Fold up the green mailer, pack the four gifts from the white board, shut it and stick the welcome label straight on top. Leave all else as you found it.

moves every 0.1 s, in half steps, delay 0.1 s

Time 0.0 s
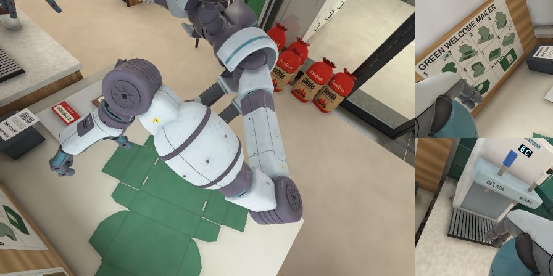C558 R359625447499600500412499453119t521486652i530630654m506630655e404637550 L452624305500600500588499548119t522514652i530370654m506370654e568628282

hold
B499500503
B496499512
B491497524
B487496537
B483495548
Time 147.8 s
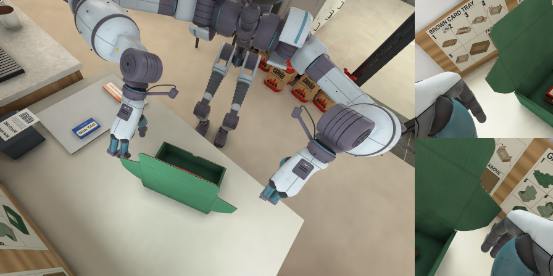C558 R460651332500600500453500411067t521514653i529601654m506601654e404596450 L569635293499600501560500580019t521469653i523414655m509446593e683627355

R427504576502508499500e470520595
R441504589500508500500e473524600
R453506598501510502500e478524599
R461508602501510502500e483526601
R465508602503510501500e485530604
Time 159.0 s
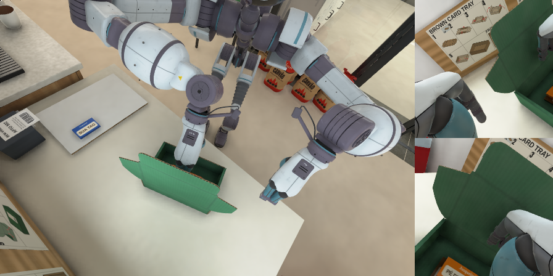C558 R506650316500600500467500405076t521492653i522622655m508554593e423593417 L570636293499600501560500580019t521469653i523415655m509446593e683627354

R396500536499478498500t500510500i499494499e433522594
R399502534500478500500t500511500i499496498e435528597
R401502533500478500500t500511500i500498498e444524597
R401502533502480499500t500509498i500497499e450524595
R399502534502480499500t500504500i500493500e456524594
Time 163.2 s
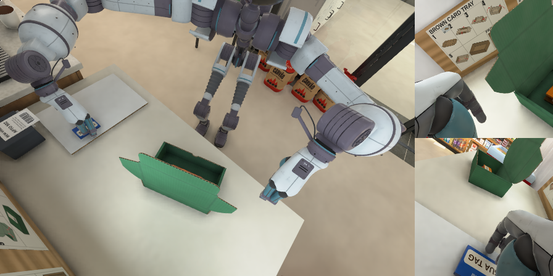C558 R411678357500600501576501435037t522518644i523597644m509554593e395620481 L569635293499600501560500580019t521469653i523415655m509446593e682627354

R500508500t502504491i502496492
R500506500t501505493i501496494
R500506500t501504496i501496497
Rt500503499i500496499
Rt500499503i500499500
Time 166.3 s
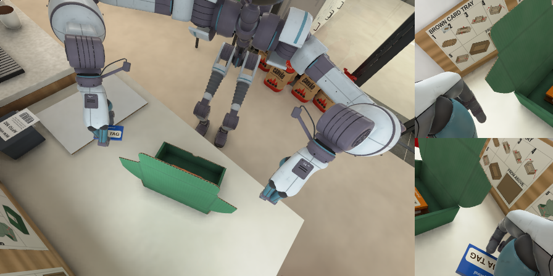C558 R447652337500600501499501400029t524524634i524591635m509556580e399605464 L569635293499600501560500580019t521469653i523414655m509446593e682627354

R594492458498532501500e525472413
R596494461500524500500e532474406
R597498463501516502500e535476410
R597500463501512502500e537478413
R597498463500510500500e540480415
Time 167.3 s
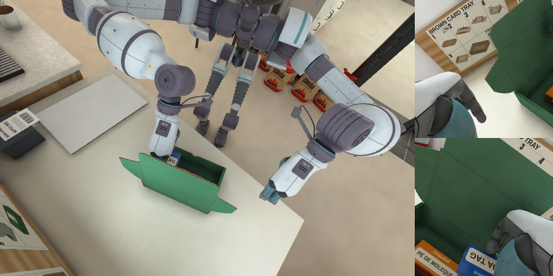C558 R497650318500600501468501405029t524524634i524591635m509556580e421594419 L569635293499600501560500580019t521469653i523415655m509446593e682627354

R571538471498506501500e548508436
R542564480500504500500e528526458
R512582488e508540479
R499580494e502542487
R493566497e497534495
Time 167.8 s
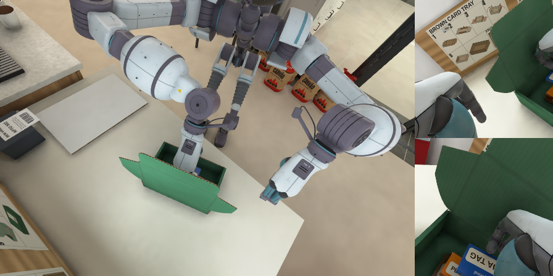C558 R510665312500600501464501407029t524524634i524591635m509556580e428600408 L569635293499600501560500580019t521469653i523414655m509446593e682627354

R497548499e498524497
R500526500e499514498
R500508500
hold
hold
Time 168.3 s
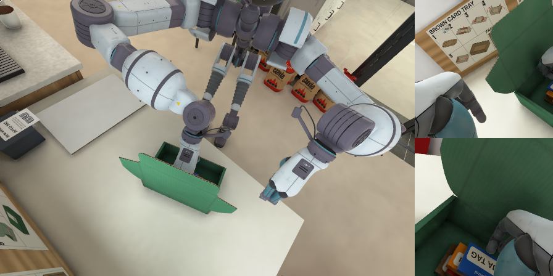C558 R509673312500600500464500407029t524524634i525591635m509556580e428603408 L569635293499600501560500580019t521469653i523415655m509446593e682627354

hold
Rt500503499i500497499 Lt500498500i500502500
R498498501t500501500i500500501 Lt501493499i501506499m500500499
R498494501t500499500i500501500 Lt500499500i500501500m500499500
R500492500i500501500 Lt500497500i500502500
R500488500t500498500i500502500 Lt500490498i501509498m500500497
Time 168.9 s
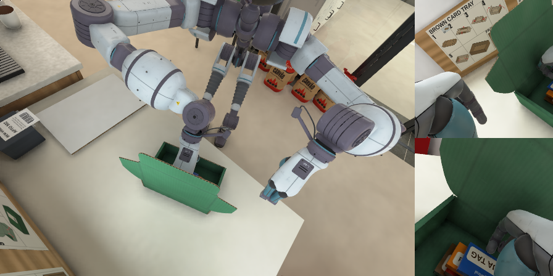C558 R509672312500600500464500407029t524524634i524592636m509556580e428603408 L569635293499600501560500580014t522466653i523417654m509446592e682627354

R503478501t498496505i498504506m500499505 Lt500499500i500501500m499500500
R505444504t498493510i498505510m500500507e503468505 Lt500504501i500497501m500500501e500500500
R506410510499502498500t496492514i497509515m500500507e500452512 L496494500498498501500e500502500
R486396520499504494500t499493513i498508513m500500507e483454534 L472470507492492502500e477488486
R460410531498506489500t502495509m500499506e461472556 L444444515489486504500t500501500e458476472
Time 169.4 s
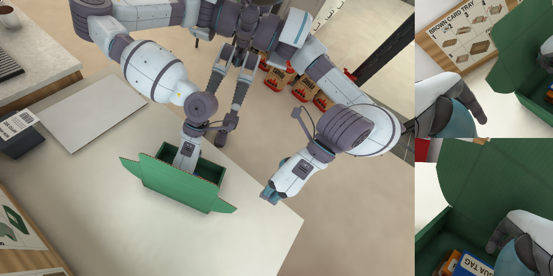C558 R510658313501600500463500407043t521515647i521602650m509555587e427595411 L568635293498600500559501580015t522467654i523417655m509445593e681626353

R426438540496508481500i500502503m500499505e438496584 L423430520484482505500e441470463
R403464544493510476500e423516604 L418428519484482505500e433470461
R393476547493512476500t500499500e423528616 L418434514485484506500e426468462
R395478546494514474500t499498500e431532618 L417442510487486505500e423466465
R395474539493514472500t498499500e441532616 L414450505487488505500
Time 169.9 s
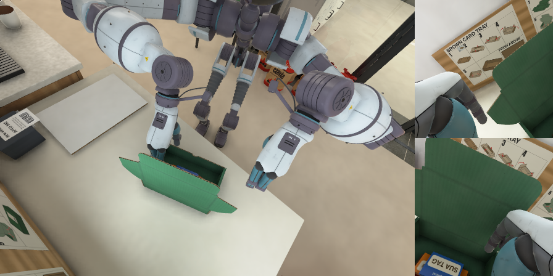C558 R489645324518598493455502411048t523512653i521606655m509554593e408599438 L548617296494599487546515587015t522467653i523417655m509445593e663618344

R394468526490512471500e451528613 L408454501487492505500
R400462504489512469500 L404462499487494505500
R409452480485512467500 L403464497487494505500
R420450459484512465500 L405468496488494507500
R428446445482512466500 L404468495488494507500e409474484
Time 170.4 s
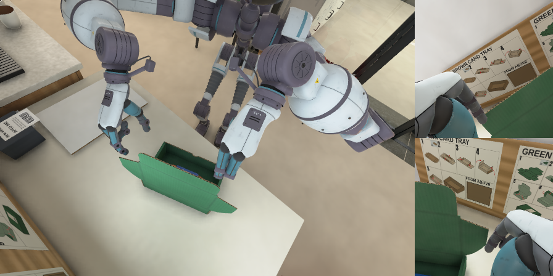C558 R464634325543588480447507416049t521511653i521606655m509554593e400606459 L524606296491596475539526588016t522467653i523417655m509445593e640612336

R432446440482510466500 L402468496488494507500e417470489
R437448445482510469500 L408470499490496506500
R459468466488508479500 L443482502493498504500
L479492501
R503498498
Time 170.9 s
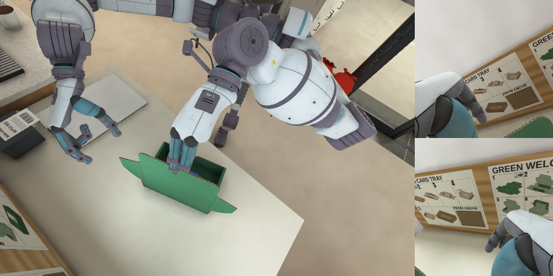C558 R450622312561572467443512419049t521511653i521606655m509554593e399609459 L502599295488594468534534588016t522467653i523417655m509445593e623607334

L506500499498500501500
hold
hold
hold
hold
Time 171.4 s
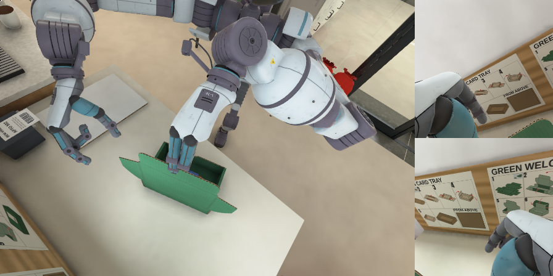C558 R451622312561572466443511419049t521511653i521606655m509554593e399609459 L503599294487594467534535587016t522467653i523417655m509445593e624607334

R501500502 L499500498
L499500498
hold
hold
hold
Rt500499500i500501500
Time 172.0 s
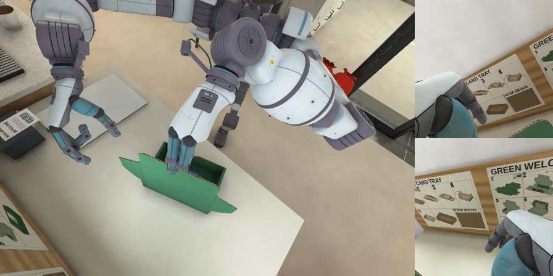C558 R451622312561572466443511419049t521511653i521606655m509554593e399609459 L503599294487594467534535587016t522467653i523417655m509445593e623607334

Rt500494501i500507501
Rt500485500i500515500
Rt500480499i501519499
Rt500482498i501516497
hold
hold
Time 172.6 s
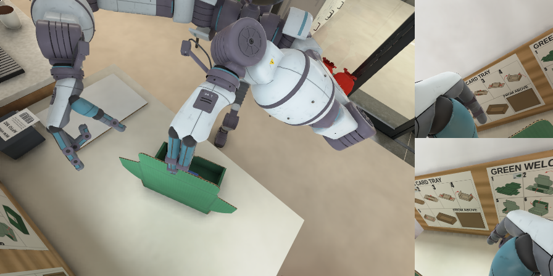C558 R451622312561572466443511419084t521487652i522629653m509554593e399609459 L503599294487594467534535587016t522467653i523417655m509445593e624607334

hold
hold
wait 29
Rt500507502i500491502 L501520497t500497500i500503500
Rt500510502i500488502 L499540494t500494500i500505500
Rt500513501i500486501 L499552494i500506500
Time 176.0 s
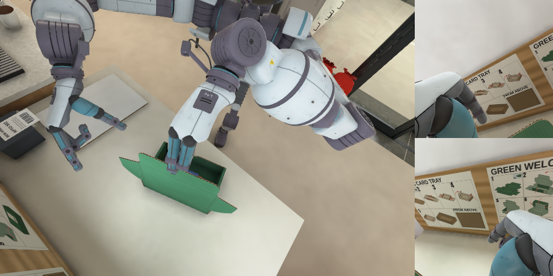C558 R451622312561572466443511419080t521489653i522624654m509554593e399609459 L503601294487594467534535587013t522466653i523418655m509445593e624610334

Rt500512500i500494500 L500550496t500495500i501506500
Ri500495500 L502542499t500495500i501506500e512518500
Rt500502500 L502530499t500495500i501506500
Rt500501500 L501516502t499495500i500506500
Rt500505500i500495500m500500499 L498510501t499495500i500506500
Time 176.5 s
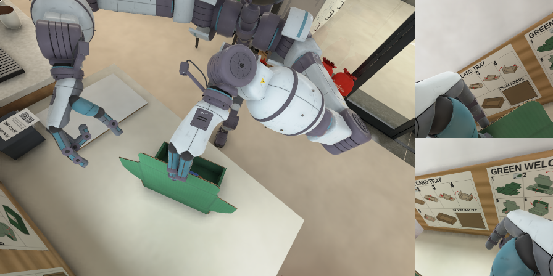C558 R451622312561572466443511419060t521503653i522613655m509554593e399609459 L503612293487594467534535587000t522457654i524428655m509445593e626615334

Rt500501500i500499500m499500500 Lt500495500i501506500
Rt500502500i500497500 Lt500495500i501505500
Rt500499500i500502500m500500501 Lt500498499i500503499
Rt500499500 L499500498t501494498i501508497m500500498
L493504481502500499500t502488495i502512495m500501496
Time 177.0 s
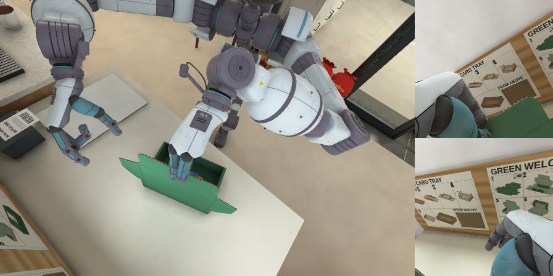C558 R451622312561572466443511419057t521505653i522610655m508554593e399609459 L503613293487594467534535587000t521455654i525433656m509445593e626615334

L487508466t502482494i502512495
L486514469489500504500i502509496m500500496
L492518479474500511500t501482494m500500496
L496524486466500513500m500500496e532534502
L498530489464500514500i501508496m500500496e534538503
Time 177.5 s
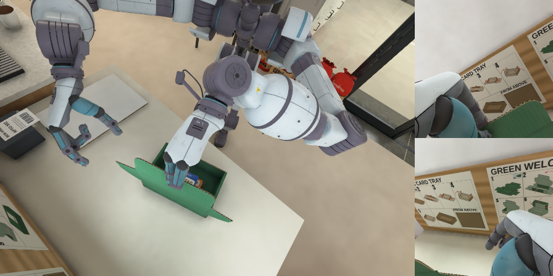C558 R451622312561572466443511419058t521505653i522612655m509554593e399609459 L501613287484589458532545583000t521456654i526437655m509446586e627619334

L502534499463500513500
L507536512465500512500i501508496m500500496
L509534518466500513500
L511536522464500514500t502483495i502508496m500500497
L511548522456500517500i502509496m500499498e535564512
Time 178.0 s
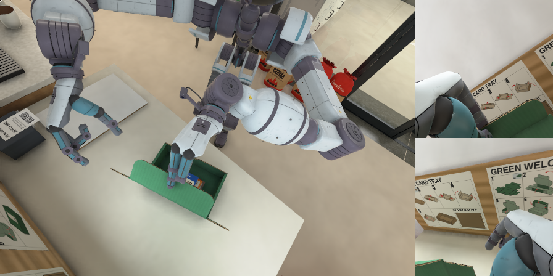C558 R451622312561572466443511419058t521505653i522612655m509554593e399609459 L501617289474570433525572565000t521455653i525437654m509446581e635630336

L511564522450500518500e533576516
L506572515450500518500e523586519
L504574507455500518500e514584520
L499564498463500515500e503568517
L497554495471500510500e498552513
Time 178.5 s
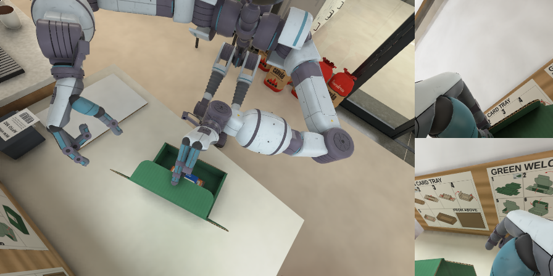C558 R451622312561572466443511419058t521505653i522612655m509554593e399609459 L503629293465532412511595530000t522455654i526435655m509445579e640649340

L498538492484500505500
hold
hold
L499514498
hold
hold
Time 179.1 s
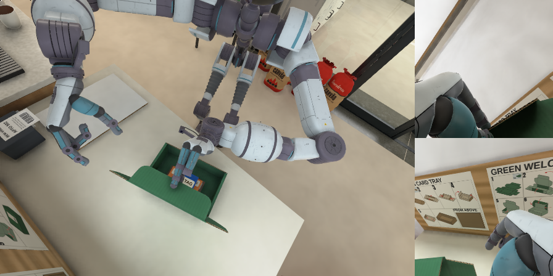C558 R451622312561572466443511419058t521505653i522612655m509554593e399609459 L502633292464519409506598518000t522455654i525433656m509445579e640653341

hold
hold
R500502496
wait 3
Rt500503500i500497500 L500510500507500496500t500491497i500507498
Rt500506500i500493500 L501506502509500495500t501500500i500499500
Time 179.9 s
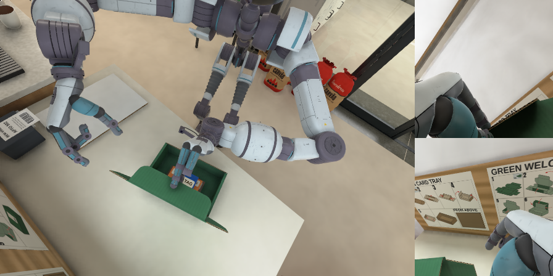C558 R451622312561572466443511419057t521505653i522611655m509554593e399609459 L502633292464520409507598519000t522455654i525433656m509445579e640653341

Rt500509500i500490500 L503496505516500492500t500501500
Rt500511500i500489500 L505482509526498489500
Rt500510500i500489500 L507464512536498486500t500500499i500499500e502448487
Rt500510500i500489500 L506456515539500484500e498432485
Rt500509500i500495500 L505448513543500482500t500503499i499494501m500500501e495428484
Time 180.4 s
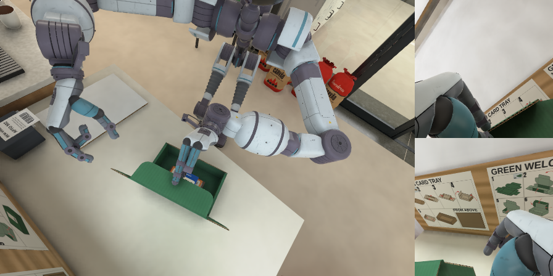C558 R451622312561572466443511419035t522519653i522595655m509554593e399609459 L504627295468543416515590541000t522458654i525434656m509445579e640643338

Rt500507500i500495500 L504450511543500482500t500507499i498485500m500501506e489430486
Rt500502500 L509450523536500486500t499510499i497484498m500500507
Rt500499500i500499500 L515454537527502491500t499510500i498486498m500500508
Rt500506499i501492499m500500498 L532458542526502496500t500509500i499490499m500500507
Rt500501500i500499500m500500499 L551462535530502503500t500509500i499492500m500501505e535470505
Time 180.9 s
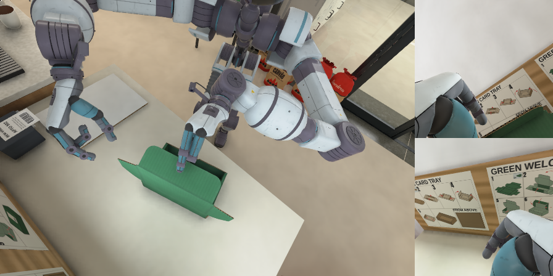C558 R451622312561572466443511419026t522525653i522589655m509554593e399609459 L508616303472569433524572565019t521470653i523416654m509445589e639630336

R502500499t500505499i500496499e501492502 L575476513538502512500i499494500m500500503e565486515
Rt500499500i500503500m500500501 L592488494543502521500t500503500m500500502e593506526
Ri500502500 L602496483545502524500t500500501e605516535
L600500480546502526500t500498500e606516541
L593504472546502526500t500498500e601516545
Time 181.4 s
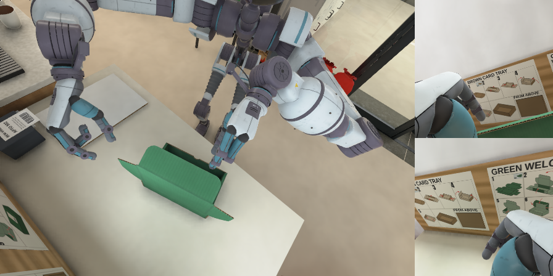C558 R451622312561572466443511419024t521527653i522589654m509554593e399608459 L530613304457582463515547587027t521475653i522410654m509446593e662631344

L585508459547502523500
L573516435546504522500
L559522416545504520500
L547530402541502518500
L537532399538502517500e502514503
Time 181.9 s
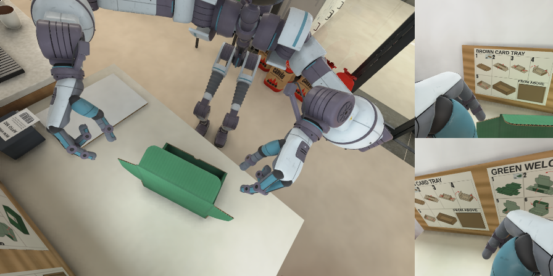C558 R451622312561572466442511419024t521527653i522589654m509554593e399608459 L547618288441580497511511599025t521474653i522410654m509446593e677636352

L533530399537502515500e488514496
L531528407534502514500e480512491
L519520442522502510500
L508508479
hold
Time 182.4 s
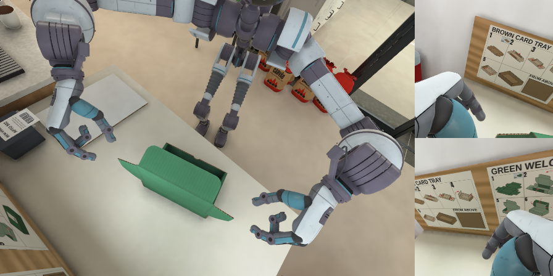C558 R451623311561572467443511419024t521527653i522589654m509554593e399608459 L553623271433572518514488598025t521474653i522410654m509446593e673638350

hold
hold
hold
L501502497
L501500497
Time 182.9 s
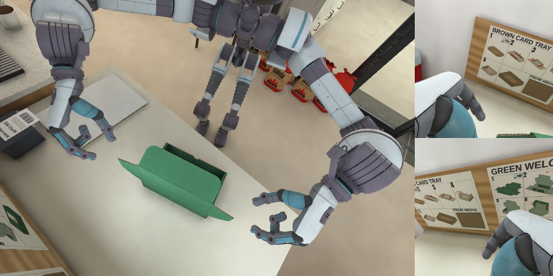C558 R451622312561572466443511419024t521527653i522589654m509554593e399608459 L554623271433572517513489599025t521474653i522410654m509446593e674638350

hold
hold
hold
R524524493494496501500t500501500 L473524493495514503500t500499500i500501500
R546548487489496504500t500505500i500496500 L449546489489524504500t500496500i500504500
R550558482491504505500 L442558493490512503500
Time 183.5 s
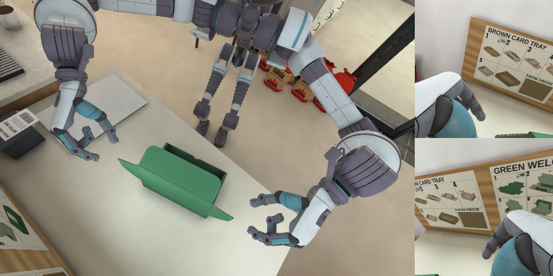C558 R456627311560572465444507418023t522528653i522589654m509554593e399610458 L549627270433572520522493597024t522473653i522411654m509446593e670641349

R541546483497514502500t500504500 L454548504495492503500t500496500i501504500
R537534487498520501500t500503500i500497500 L463540515498480501500t500496500i501504500
R533532489498522501500t500503500i500497500 L469532518500478500500i501504500
R521522492t499503500i500497500e507498480 L478522511500486500500t500496500i500504500
R506510494500506500500t500504500i501496500 Lt500496500i500504500
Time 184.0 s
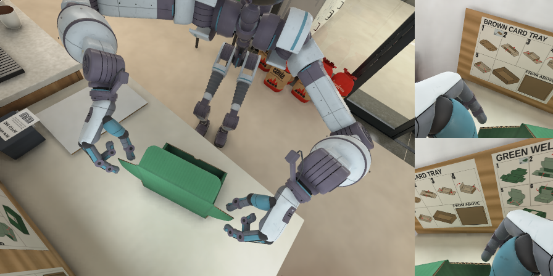C558 R464636307554571455433504426015t522534653i523584654m509554593e400612454 L539637272431572511511495599016t522468653i523417655m509446593e668646349

Lt500496500i500504500
R501500502t500503500i500497500 L501498502t499496500i500504500
Rt500503500i500497500 Lt499496500i500504500
Rt500503500i500497500 Lt500496500i501504500
Rt500504500i500496500 Lt500496500i500504500
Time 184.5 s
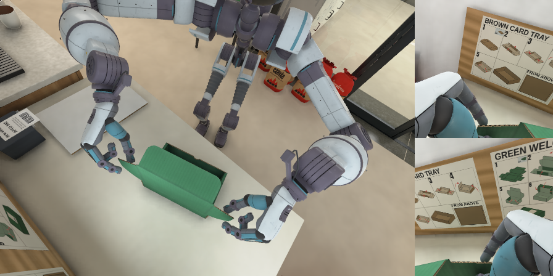C558 R464636306553571455432504427007t522539653i523578655m509554593e401612453 L539637272431572510510495599006t521461653i524424655m509446593e668647349

Lt500496500i500504500
Rt500504500i501496500 Lt500496500i500504500
Rt500504500i501496500 Lt500496500i501504500
Lt500495500i501504500
Rt500504500i500496500 Lt500495500i501504500
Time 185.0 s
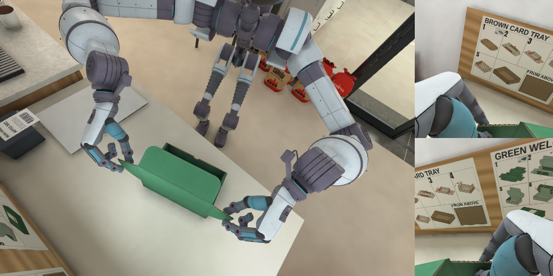C558 R464636306553571455432504427000t522544653i524573655m509554593e401612453 L539637272431572510510495599000t521455653i525430655m509446593e668647349

Rt500504500 Lt500498500i500504500
Rt499504500i500496500 Lt500501500i500504500
Rt499499500i500496500 Lt500494498i500505498
Ri500496501 Lt502480493i503516493m500500497
Rt500501500i500499500 Lt503468487i505526487m500501496
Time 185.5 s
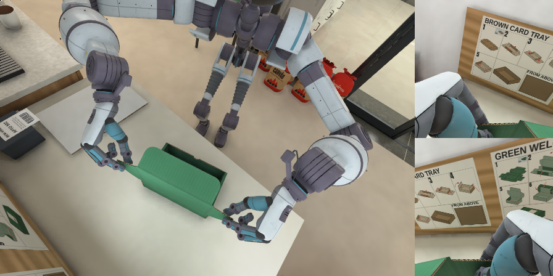C558 R464636306553571455432504427000t521546653i524568655m509554593e401612453 L539637272431572510510495599000t521452653i525434654m509446592e668647349

Rt501515496i502488496m500500498 Lt504467485i506529485
Rt503527490i504477489m500499496 Lm500500496
Rt504534485i506469484 Li506530485m500500496
R501498502m500500496 Lt505470486m500500496
Rm500500496 L501498502m500500496
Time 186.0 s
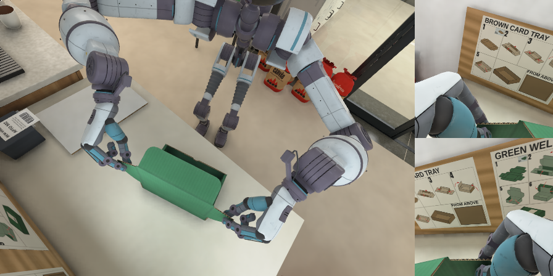C558 R464637306553571455432504427000t521550653i527566655m509553588e401612453 L539637272431572511510495599000t521450652i525434654m509446585e668647349

Rm500500496 L503498501
Rm500500496 Lm500500496
hold
Rt506532486m500500496
R505500509501516502500 L504498507499484498500m500499498e508490502
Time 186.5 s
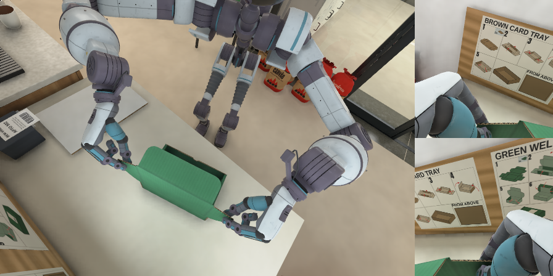C558 R464636306553571455432504427000t520550653i526566654m509554583e401612453 L539637272431572511510495599000t521450652i525434654m509446581e668647349

R513500522502542503500 L507498524499458498500
R523498531502562503500m500501498 L508498537499438498500
R530498531502572503500e526478431 L504498542498432497500
R535498523502566503500e538470412 L497498539498436497500
R536500518500552504500t508531486m500501499 L490500538499448498500
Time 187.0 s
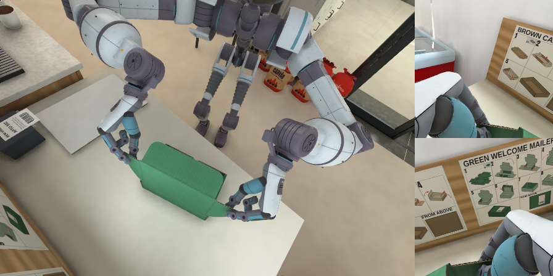C558 R468636312525572435405504469000t519551652i526567655m509555579e406608441 L541637279435572476462497592000t519449652i525434654m509445579e665646348

R541502515500538504500 L484502540499462498500
R547500512499528505500 L477498544497474499500
R551500507499520503500 L472500542497482499500e455496483
R551502500499512503500 L467502538497488499500
R547502493499506503500 L465502530497494499500
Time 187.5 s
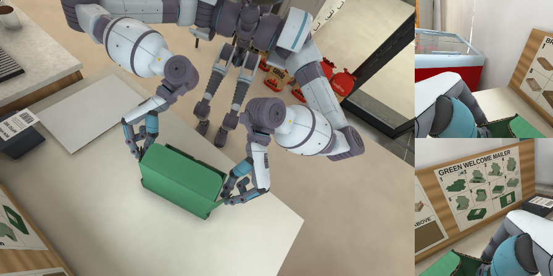C558 R478636315506571430400501493000t522551653i525568655m509556579e414606425 L537637287443571459440499580000t522450652i525433655m509445579e655646343

R539504488499502503500e526492461 L463504524
R532502488 L470502516
R523500491 L476500510500502500500
R518500491 L479500508
Rt502530486
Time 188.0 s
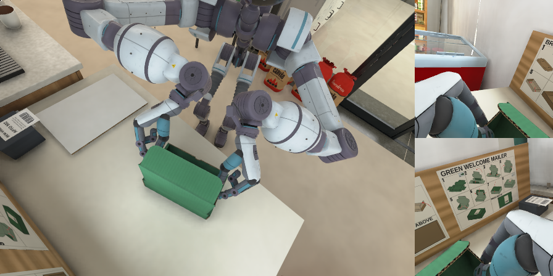C558 R482636314502571429400499497000t525551653i524570655m509556579e418604419 L532637290445571455437500578000t525451653i524431655m509445579e648647341

hold
R511502496 Lt500470486m500499499
Rt500530486
R512502500t499515494i503482493 L490502511t499484494i503518493
R511502507t501500500i500499500 L495502515t501500500i500501500m500501501
R514502508t500499500i500501500 L496502516t500501500i500499500
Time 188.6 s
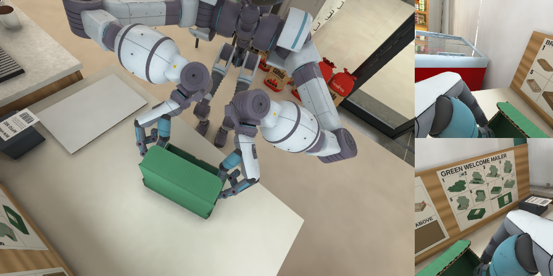C558 R483636314502571429400499496000t526550653i524572656m509556579e418604419 L532637291445571455437500578000t526451653i524429655m509445578e648647341

R515502505 L492502514
R513502499t499499500 L489502509t499500499
R512502497i500498499 L488502507t499501500i500502499e495496499
R500502500499486498500t499495500i500500499m500500501 L498502501502516499500t499505500i500499499e526494508
R481502507499466498500t497489500i500503498m500500502 L517502490502536499500t497509500i500496498m500499504
